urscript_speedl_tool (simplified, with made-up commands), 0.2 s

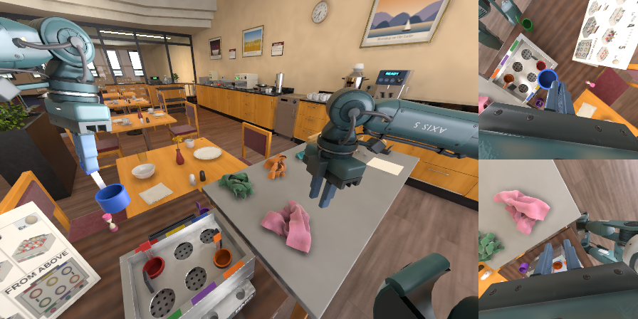R 191 267 286, 1 100 -1, 31 -1 -95, 22. L -307 168 279, -11 98 -17, -90 -3 45, 3. Base. Camera 582, 0 49 87, 100 0 0

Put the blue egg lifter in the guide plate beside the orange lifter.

right: speedl(in_tool([0.000, 0.000, 0.000, 0.00, 0.00, 0.00]), a=5)
right: rq_move(203)
left: speedl(in_tool([-0.226, -0.174, 0.061, -0.09, 0.08, 0.63]), a=5)
left: rq_move(254)
set_base([0.000, 0.000, 0.00])
